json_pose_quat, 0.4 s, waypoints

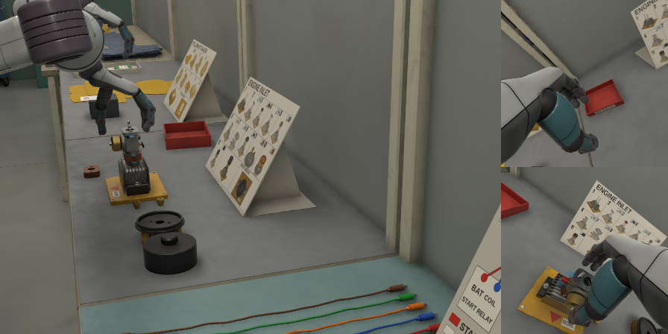R 578 -78 182, 0 0 -100, 100 -3 0, 94, tips 21 1 153, 34 115 155, 9 116 154. L 607 360 314, 0 0 -100, -100 0 0, 70, tips 21 -13 153, 34 -103 155, 9 -103 154. Base. Camera 382 -1827 628, 28 91 -31, 95 -31 -3
{"right": {"position": [0.578, -0.078, 0.182], "rotation": [0.000, 0.718, 0.696, 0.000], "gripper": 0.094, "thumb": [0.021, 0.001, 0.153], "index": [0.034, 0.115, 0.155], "middle": [0.009, 0.116, 0.154]}, "left": {"position": [0.607, 0.360, 0.314], "rotation": [0.001, -0.707, 0.707, 0.002], "gripper": 0.070, "thumb": [0.021, -0.013, 0.153], "index": [0.034, -0.103, 0.155], "middle": [0.009, -0.103, 0.154]}, "base": [0.000, 0.000, 0.000]}

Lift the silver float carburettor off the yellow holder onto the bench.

{"right": {"position": [0.577, -0.078, 0.154], "rotation": [0.000, 0.718, 0.696, 0.001], "gripper": 0.082, "thumb": [0.021, 0.008, 0.153], "index": [0.034, 0.111, 0.155], "middle": [0.009, 0.111, 0.154]}, "left": {"thumb": [0.022, -0.012, 0.153]}}
